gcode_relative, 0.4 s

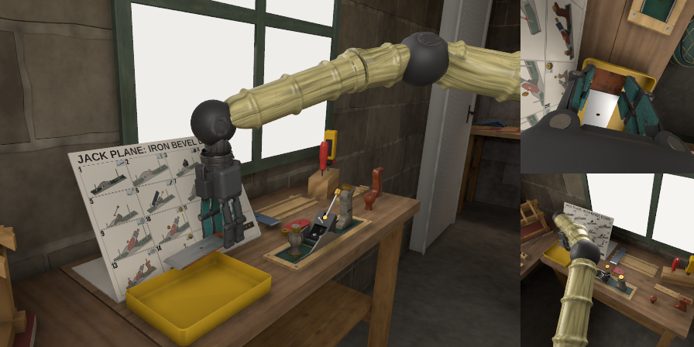R 971 -52 103, -6 -8 -100, -87 50 1, 49. Base. Camera 773 658 426, 17 -95 -26, -98 -18 3

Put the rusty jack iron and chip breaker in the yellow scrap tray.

G91 G1 X10.6 Y12.0 Z-25.1 A3.3 B-1.7 C-0.1 S39.8
